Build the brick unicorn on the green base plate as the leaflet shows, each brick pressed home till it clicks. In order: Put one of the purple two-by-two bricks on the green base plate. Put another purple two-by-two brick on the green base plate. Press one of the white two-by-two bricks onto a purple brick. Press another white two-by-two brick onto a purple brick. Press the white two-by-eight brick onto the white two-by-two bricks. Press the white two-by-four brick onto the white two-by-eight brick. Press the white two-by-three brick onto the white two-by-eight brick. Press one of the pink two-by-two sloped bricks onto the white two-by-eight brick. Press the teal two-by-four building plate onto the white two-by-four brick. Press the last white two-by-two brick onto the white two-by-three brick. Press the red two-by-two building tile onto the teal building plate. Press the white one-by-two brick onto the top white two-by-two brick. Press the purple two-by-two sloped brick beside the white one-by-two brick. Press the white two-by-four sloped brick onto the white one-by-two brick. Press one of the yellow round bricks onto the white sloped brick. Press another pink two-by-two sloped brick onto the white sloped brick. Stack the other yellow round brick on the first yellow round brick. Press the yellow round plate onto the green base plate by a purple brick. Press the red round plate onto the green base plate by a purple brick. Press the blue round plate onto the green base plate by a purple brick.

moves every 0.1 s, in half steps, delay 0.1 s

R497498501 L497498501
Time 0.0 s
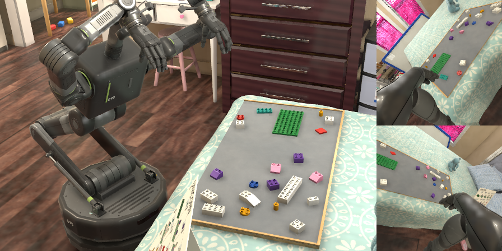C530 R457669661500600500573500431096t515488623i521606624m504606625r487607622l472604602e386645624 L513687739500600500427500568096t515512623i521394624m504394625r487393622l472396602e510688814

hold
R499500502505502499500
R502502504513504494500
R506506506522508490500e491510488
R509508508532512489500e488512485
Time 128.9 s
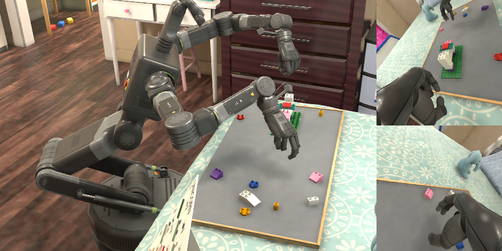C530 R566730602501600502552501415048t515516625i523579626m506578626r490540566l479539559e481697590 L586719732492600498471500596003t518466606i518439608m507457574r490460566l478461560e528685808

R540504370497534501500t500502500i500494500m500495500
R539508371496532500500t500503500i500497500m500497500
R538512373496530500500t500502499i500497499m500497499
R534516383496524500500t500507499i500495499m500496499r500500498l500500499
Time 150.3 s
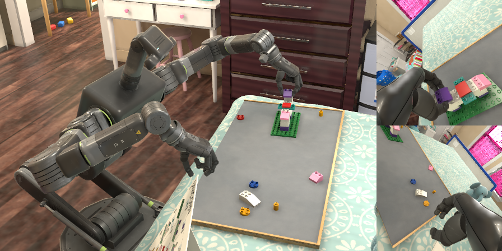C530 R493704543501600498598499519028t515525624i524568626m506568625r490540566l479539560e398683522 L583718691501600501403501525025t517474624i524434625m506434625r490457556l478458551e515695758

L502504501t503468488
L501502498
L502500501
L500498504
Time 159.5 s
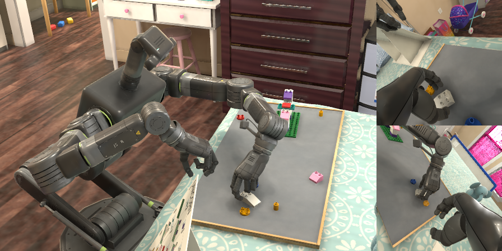C530 R493704543501600498598499519028t515525624i524568626m506568625r490540566l479539560e397683522 L529742567500600500575500567044t515483624i524425625m506424625r490460566l479461559e532699655

L501510503t500496500i500504500m500505500
L500506504t500496500i500503500m500504500
Li500503500m500504500
Lt500496500i500503500m500504500
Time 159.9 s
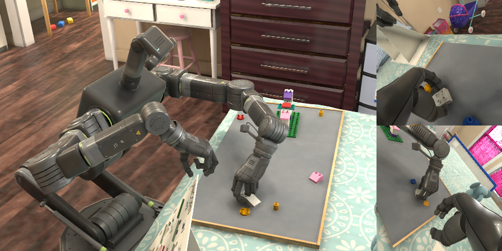C530 R493704543501600498598499519028t515525624i524568626m506568625r490540566l479539560e397683522 L529744567500600500575500567033t515478624i524430625m507431625r490460566l479461559e532700655

Lt500496500i500503500m500504500
Lt500501500i500503500m499500500
Lt500499500i500499500m499500500
Lt501486497i499504499m499506498r500500499l500500499
Lt503472492i498510497m500513495r500500497l501500497
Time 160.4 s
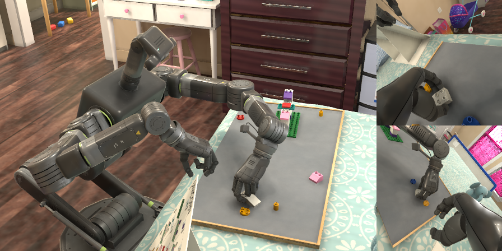C530 R493704543501600498598499519028t515525624i524568626m506568625r490540566l479539560e397683522 L529745567500600500575500567030t515478624i524433625m506432625r490460566l479461559e532701655

L500496504t504466487i498517495m500517493
Lr500500497l501499497
Lt503468487i498518494m499518492r500500497l501499497
L498498503
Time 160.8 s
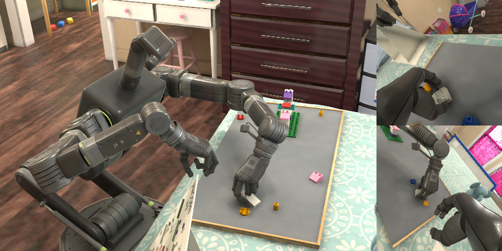C530 R493704543501600499598499519028t515525624i524568626m506568625r490540566l479539560e397683522 L529744567500600500574500567026t516473624i524433625m507433625r490460563l479461556e532700656

Lr500500497l500500498
hold
L501488505r500499497l500500498
L503470511
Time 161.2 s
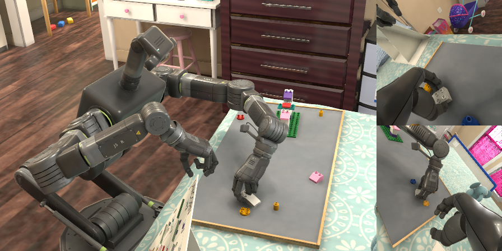C530 R493704543501600498598499519028t515525624i524568626m506568625r490540566l479539560e397683522 L529744567500600500574500567025t515473624i523433625m506433625r491460559l479460553e532701656

L510452530500494500500
L523444559500486500500r499499498l500499499e530470563
L539444590500472500500
L549446612500460500500
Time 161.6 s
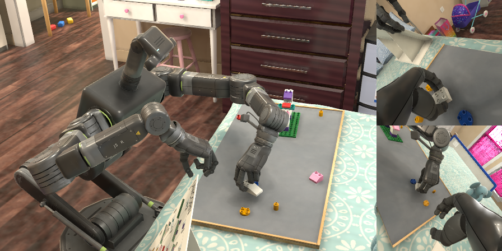C530 R493704542501600499598499519028t515525624i524568626m506568625r490540566l479539560e397683522 L532736574500600500571500571025t515473624i523433625m506433625r490458557l479460552e535697661

L551454620500452500500t502468488r500498499l500499499
L550458622500448500500e522474645
L548464616500444500500e508472636
L548466614502442501500e497474632
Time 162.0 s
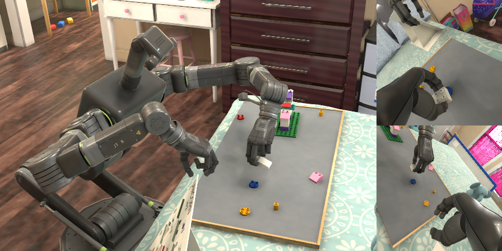C530 R493704543501600499598499519028t515525624i524568626m506568625r490540566l479539560e397683522 L542728596501600500545500589025t515473624i523433625m506433625r490457556l478458551e542692688

L548468614502438501500e487480628
L547468611500438500500e479482619
L546468608500438500500e473486610
L546468608500436500500e469492601
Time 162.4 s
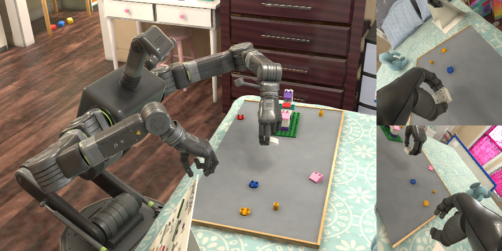C530 R493704543501600499598499519028t515525624i524568626m506568625r490540566l479539560e397683522 L550722617500600500506500600025t515474624i523433625m506433625r490457556l478458551e540687713

L546470608502436501500e466494590
L546470608500434500500e463496583
L545470607500436500500e462498578
L544472609500436500500
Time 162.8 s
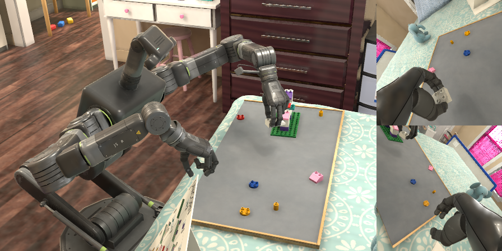C530 R493704543501600498598499519028t515525624i524568626m506568625r490540566l479539560e397683522 L559717638500600500465500594025t515474624i523433625m506433625r490457556l478458551e533686732

L545472610502438501500
L547472611502438501500
L549472612500440500500
L549472615501442498500
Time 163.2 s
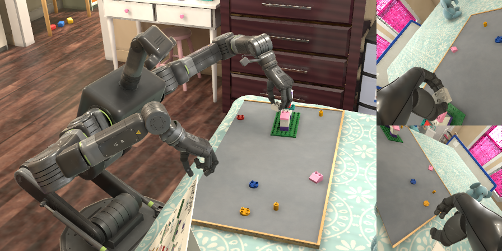C530 R493704543501600498598499519028t515525624i524568626m506568625r490540566l479539560e397683522 L568712658499600500430500571025t515474624i523433625m506433625r490457556l478458551e525688745

L551474620503444499500
L551476623503448499500
L549482615500458500500e471512529
L543492602500468500500e474510527
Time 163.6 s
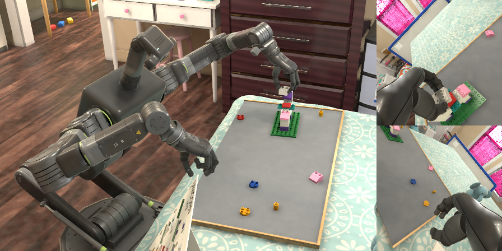C530 R493704543501600498598499519028t515525624i524568626m506568625r490540566l479539560e397683522 L577708681500600500409500542025t515474624i523433625m506433625r490457556l478458551e519691753

L533506576503478499500
L518518546503488499500
L508520521
hold
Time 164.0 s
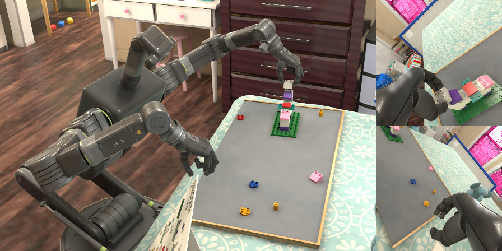C530 R493704543501600498598499519028t515525624i524568626m506568625r490540566l479539560e397683522 L583710694500600500405500530025t515474624i523433625m506433625r490457556l478458551e515693757

hold
hold
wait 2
L497498498
L496498495
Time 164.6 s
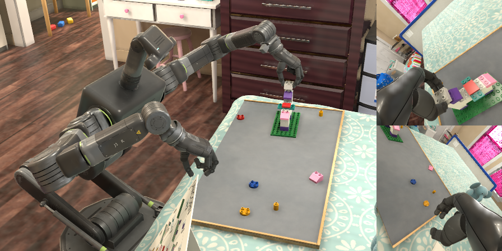C530 R493704543501600498598499519028t515525624i524568626m506568625r490540566l479539560e397683522 L583711695500600500405500530025t515474624i523433625m506433625r490457556l478458551e514694758

hold
hold
hold
L500504500
L502510501498498499500
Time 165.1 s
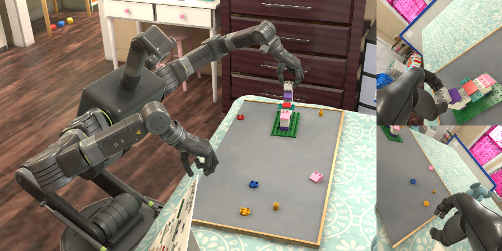C530 R493704543501600498598499519028t515525624i524568626m506568625r490540566l479539560e397683522 L583711694500600500405500530025t515474624i523433625m506433625r490457556l478458551e515694758

L500514500
L500510500
L499504497
L501500498
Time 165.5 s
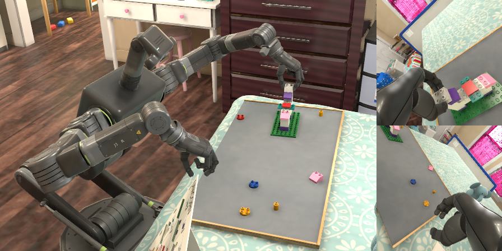C530 R493704543501600498598499519028t515525624i524568626m506568625r490540566l479539560e397683522 L584713694500600499404500529025t515474624i523433625m506433625r490457556l478458551e514695758

L502500501t504467487i499516495
L500500504
L497500505
L493500503
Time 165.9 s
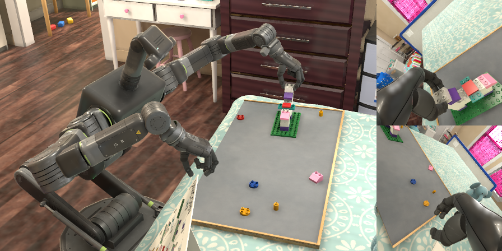C530 R493704543501600498598499519028t515525624i524568626m506568625r490540566l479539560e397683522 L584714694500600499404500529025t515474624i524433625m507433625r490457556l478458551e514695758

L493500500
L492500498
L496500495
L500500496
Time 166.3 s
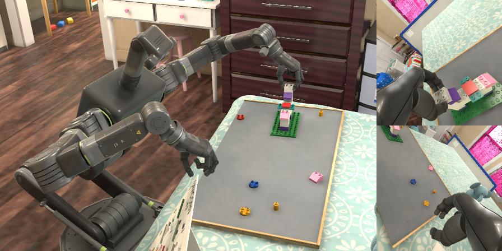C530 R493704543501600498598499519028t515525624i524568626m506568625r490540566l479539560e398683522 L583714694500600499404501529025t515474624i524433625m507433625r490457556l478458551e514695758

L501502498
L501504503
L498510503
L498516503
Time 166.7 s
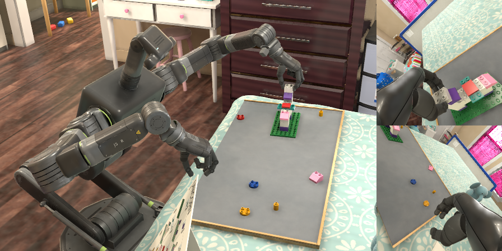C530 R493704543501600498598499519028t515525624i524568626m506568625r490540566l479539560e398683522 L584714694500600499404501529025t515474624i524433625m507434625r490457556l478458551e514695758

L499520502
L499522502
L499518502
L499518502501500503500
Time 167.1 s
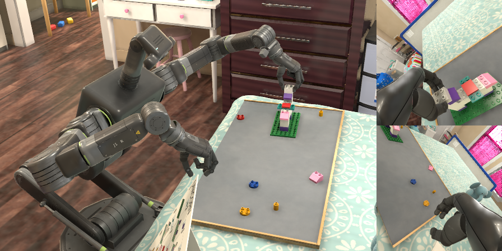C530 R493704543501600498598499519028t515525624i524568626m506568625r490540566l479539560e398683522 L584715694501600499404501529025t515474624i524433625m507434625r490457556l478458551e514695759

hold
hold
L498510503
L498502503t503474492i498512497m499513496
L498498503t501491498i499504499m500505499
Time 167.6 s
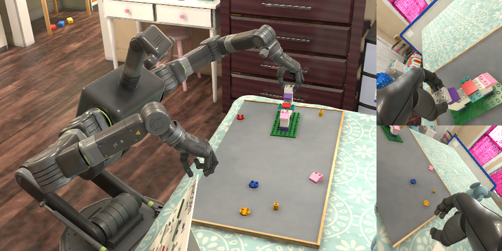C530 R493704543501600499598499519028t515525624i524568626m506568625r490540566l479539560e398683522 L584715694501600499404501529025t515474624i524434625m506434624r490457556l478458551e514695758

L498496503t500501500i500499500m500499500
Lt500501500
L499494502t500501500i500498500m500498500
L499476502t500501500i500498500m500498500
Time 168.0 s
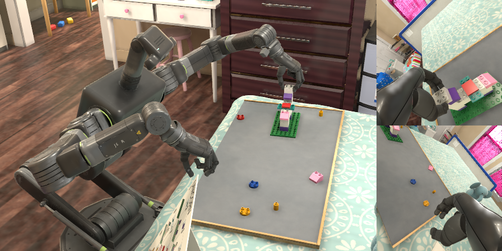C530 R493704543501600498598499519028t515525624i524568626m506568625r490540566l479539560e398683522 L584714694500600499404500529029t515476624i524432625m507432625r490457556l478458551e514695758

L503454502500502500500t500499500i500500499m500500499
L522442502500510500500i500502500m500501500
L548448501500522500500t500500499r500502502l500501502
L584470504500540500500t499500500i500501501r500501504l500501503
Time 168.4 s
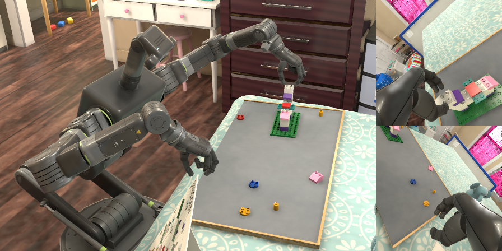C530 R493704543501600498598499519028t515525624i524568626m506568625r490540566l479539560e397683522 L585708695499600499405500531030t515476624i524431624m507431624r490457556l478458551e516693756

L606496506501556498500i499499500r500502507l501502506e542474446
L608534507501566498500t500499500l500500504e545482441
L595566506499570497500t500499500m500499500r500500504l500500502e549492436
L574594505499570497500r500500502l500500502
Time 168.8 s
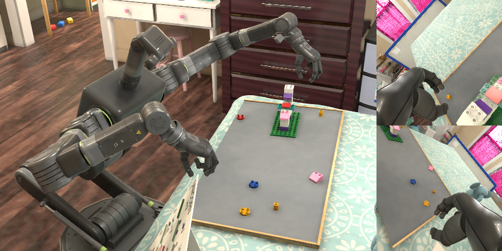C530 R493704543501600498598499519028t515525624i524568626m506568625r490540566l479539560e398683522 L603706696499600500420499560030t515476624i524432625m507432625r490459562l478460556e524688747

L558608505499568497500r500500502
L542612504499558497500
L529604502499546497500r500501502l500500501
L515580502499526497500l500500501
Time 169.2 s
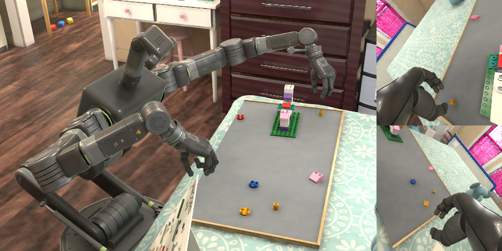C530 R493704543501600498598499519028t515525624i524568626m506568625r490540566l479539560e397683522 L615726697499600500453500588030t515476624i523431625m507431625r490459565l478460558e533692734

L504556500
L499526502501502498500
hold
Ll501501501
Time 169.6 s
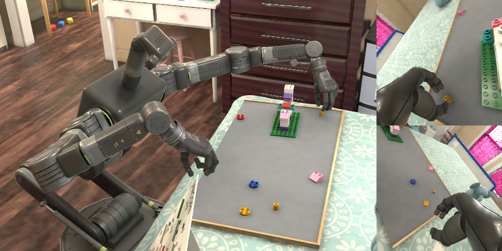C530 R493704543501600498598499519028t515525624i524568626m506568625r490540566l479539560e397683522 L618738697500600500463500593030t515476624i523431625m507431625r490460566l478460559e536697729

L497498498
hold
hold
L497510501
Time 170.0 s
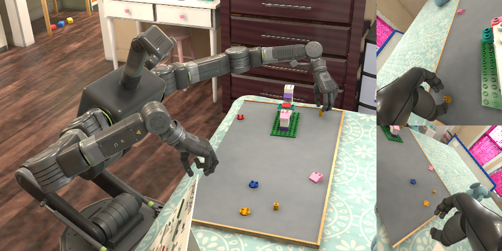C530 R493704543501600498598499519028t515525624i524568626m506568625r490540566l479539560e397683522 L618738697500600500463500593030t515476624i523431625m507431625r490460566l479461560e536697729

L497522498t500498500i500501500m500502500
L497528498t500496500i500503500m500505500
L497520498t500496500
L497512501t500496500i500503500m500505500
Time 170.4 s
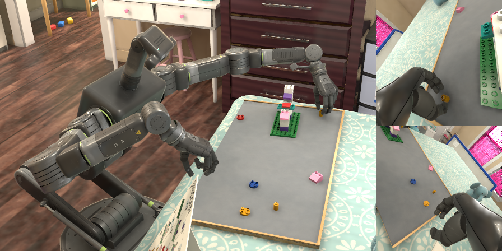C530 R493704543501600498598499519028t515525624i524568626m506568625r490540566l479539560e397683522 L618742697500600500463500593026t515474624i523432625m507433625r490460566l479461560e536699730

Lt500496500i500503500m500505500
L497500501t500496500i500503500m500505500
Lt500497500i500503500m500505500
Lt500496500i500503500m500505500
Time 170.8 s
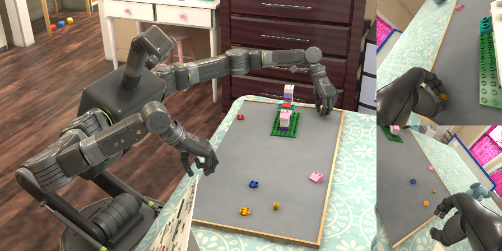C530 R493704543501600498598499519028t515525624i524568626m506568625r490540566l479539560e397683522 L618744697500600500463500593016t515469624i523436625m507439625r490460566l479461560e536700730

Lt500496500i500503500m500505500
Lt500501500i500503501m499500500
L496486500i500503501
L494466499i500504500m500499499
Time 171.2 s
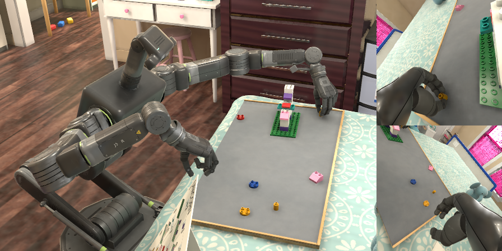C530 R493704543501600498598499519028t515525624i524568626m506568625r490540566l479539560e397683522 L618744697500600500463500593011t515467625i523440625m507442626r490460566l479461560e536700730

L482434498500502500500i500506500e492472509
L459404498498506499500i500506500e482462533
L431384498498510499500t500496499i500502499m500501500
L409374499498512496500t501489498i499503498m500504499r500500498l500499498
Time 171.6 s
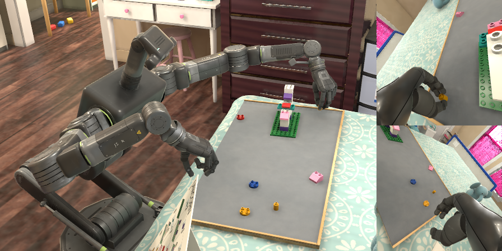C530 R493704543501600498598499519028t515525624i524568626m506568625r490540566l479539560e397683522 L615734697500600500465500594012t515469624i524444626m506441625r490460566l479461560e534695733

L401376498497514498500t502484496i499504497m499506498r500500497l501500497
L400386500497514498500t502484495i498508497m499507497l501500497
L408408498497512498500t502484494i498510496m499508496r500500497l501500497
L422434497498508499500t502483494i497511496m500508496r500500497
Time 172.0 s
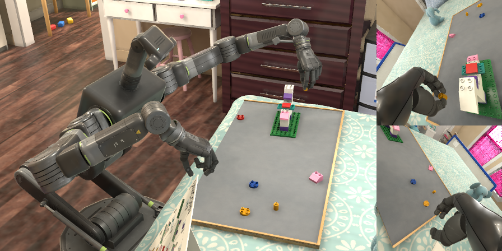C530 R493704543501600498598499519028t515525624i524568626m506568625r490540566l479539560e397683522 L598712696503600498473503596007t515465624i524443625m506443625r490460564l479461557e526691745

L443468498499506502500t502482493i497512495r500500497l500500498
L468500499m500508496r500500497l500500498
L484518500l500500498
Lt502490497i499508497m500506497r500499497l500499498
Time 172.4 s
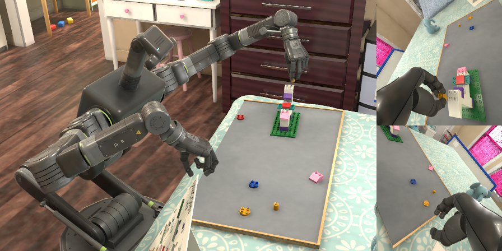C530 R493704543501600498598499519028t515525624i524568626m506568625r490540566l479539560e398683522 L586704696503600497477504597006t514464623i523444625m506443625r491460560l479461554e521692751

Ll500499498
hold
Lt502489496r499499499l500499499
L498498499498500499500
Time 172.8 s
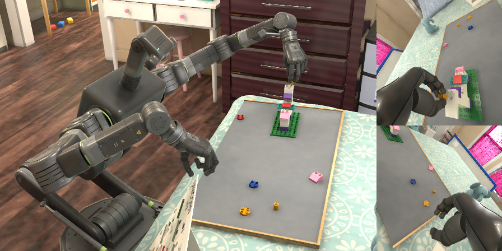C530 R493704543501600498598499519028t515525624i524568626m506568625r490540566l479539560e398683522 L586706695502600497477504597007t515465624i524444625m506443625r491459557l479460552e521693752

L500504500
L499508502497500501500t502488496r500499499
L499510502497500501500
L497508501
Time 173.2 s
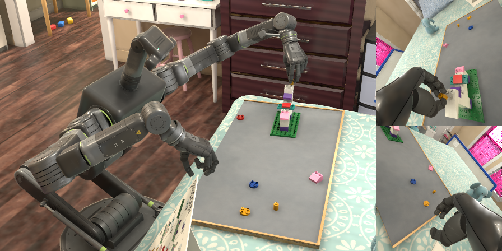C530 R493704543501600498598499519028t515525624i524568626m506568625r490540566l479539560e398683522 L586707695503600496477505597007t515465624i524444625m506444624r490459557l478459551e520693752

L499504497
Lt502487496i497509497r500499499l500499500
L501502498t502485495i497509496m500506497
L501502503t502482494i497510496m499507497
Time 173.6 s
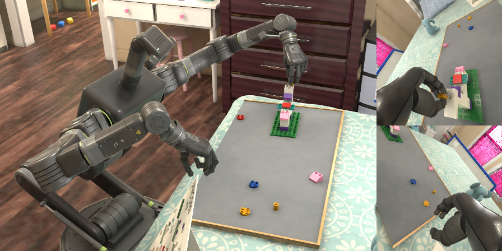C530 R493704543501600498598499519028t515525624i524568626m506568625r490540566l479539560e398683522 L586708695502600495477506597007t515466624i524444625m506444624r490458556l478458551e520694752

L497502505t502481493i498511495
L494502506
L493502500m500508496
L493502496
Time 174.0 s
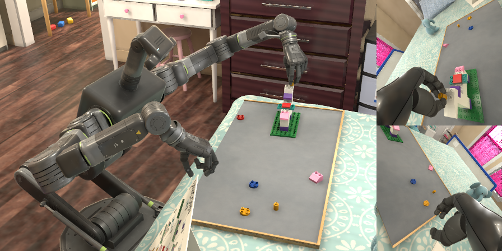C530 R493704543501600498598499519028t515525624i524568626m506568625r490540566l479539560e398683522 L586708696502600495477506597006t515465623i524444625m505444624r490457556l478458551e520694753

L496502495
L500500496t502485495i497510496m500506497
L501502498t502483494m500507497
L499504502t503482494i497511496
